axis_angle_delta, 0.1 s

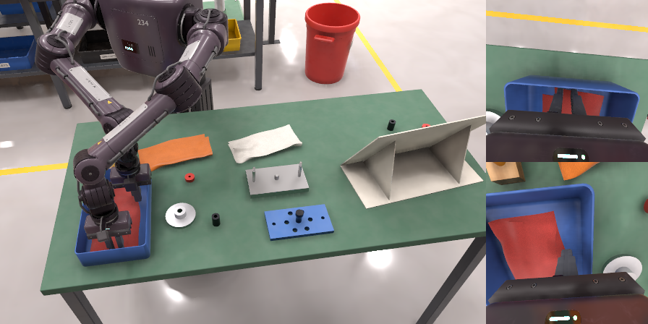R 465 131 894, 0 0 -100, -51 86 0, 0. L 646 180 893, 12 8 -99, 51 -86 0, 14. Base. Camera 1079 758 1872, -64 -28 -72, -39 92 -1

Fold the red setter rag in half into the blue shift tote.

right position: 0.1 -0.1 -0.2; gripper: 0.0
left position: 0.0 0.0 -0.2
base: 0.0 0.0 0.0
